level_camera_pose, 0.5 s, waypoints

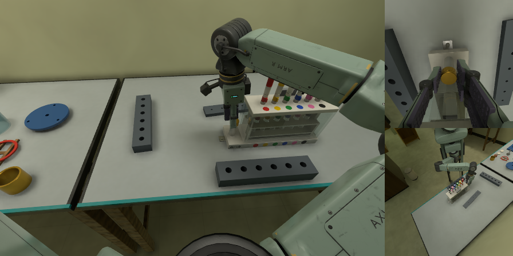R 127 386 412, 17 99 0, 0 0 100, 27. Base. Head 26 46. Camera 482, 0 72 69, 100 0 0
R532597353517599500500500600027 B500500500 E500500

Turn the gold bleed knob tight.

R532597352517598501494500600032
